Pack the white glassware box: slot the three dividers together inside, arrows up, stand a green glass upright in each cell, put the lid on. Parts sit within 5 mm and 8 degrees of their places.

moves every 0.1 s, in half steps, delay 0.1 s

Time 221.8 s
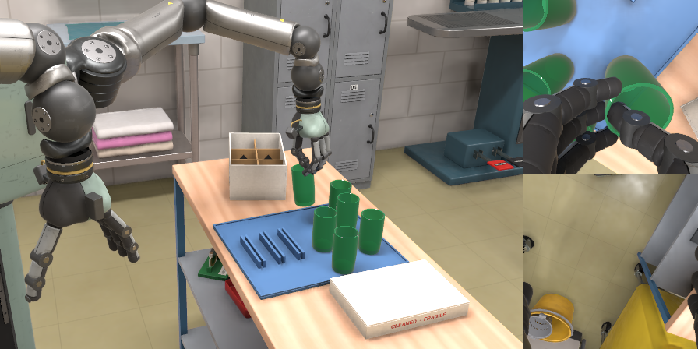C527 R441636435500600501565499576126t500425645i523574647m500574647r477574647e381545393 L534669603509599493419511558000t500506644i523499644m500491647r477500643e457580619

L441448562500468500500e436454510
L436462570500464500500
L434478570498464501500
L433486573498464501500
L434494570500466500500
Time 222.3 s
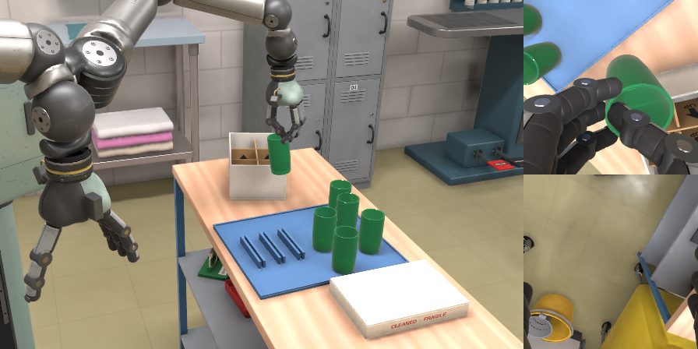C527 R441636435500600501565499576126t500425645i523574647m500574647r477574647e381545393 L518657620511599496406512531000t500506644i523499644m500491647r477500644e438568622

L433496571501464502500
L439498565501466502500
L447498556500472500500m500518491
L460500542502480499500
L471498531502484499500
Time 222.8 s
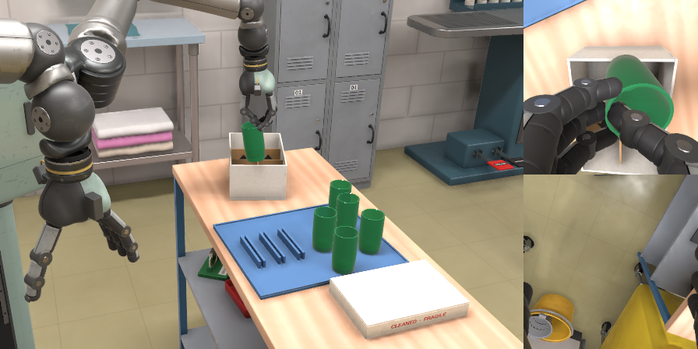C527 R441636435500600501565499576126t500425645i523574647m500574647r477574647e381545393 L502657638511599499401511501000t500506644i523499644m500491647r477500644e424567623

L483498515500492500500
hold
L496496501
hold
hold
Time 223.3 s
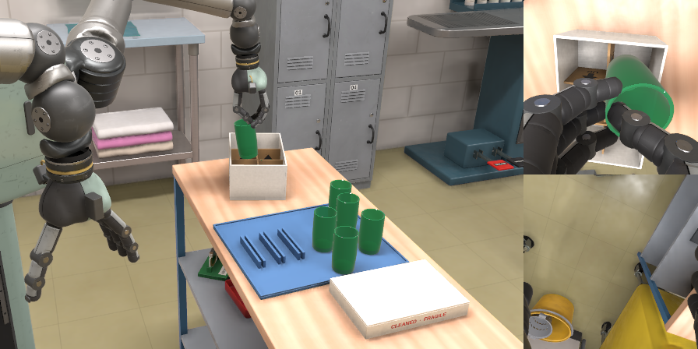C527 R441636435500600501565499576126t500425645i523574647m500574647r477574647e381545393 L498657642511599500401511494000t500506644i523499644m500491647r477500644e421567623

L499506498500498516500
L502518499502496529500e593478484
L506532498500498523500e577488487
L500542500500500508500e535508499
L496552499t500479487i500507497m500519490r500508496
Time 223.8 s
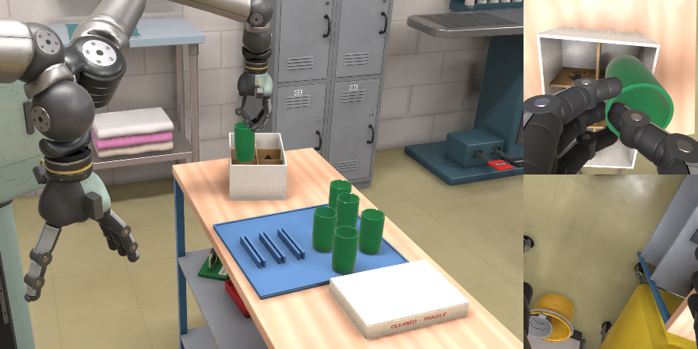C527 R441636435500600501565499576126t500425645i523574647m500574647r477574647e381545393 L499662642497600500400497492000t500506644i523499644m500491647r477500644e434565621

L492560500
L496560499
L499556498
L499546498
L498536499
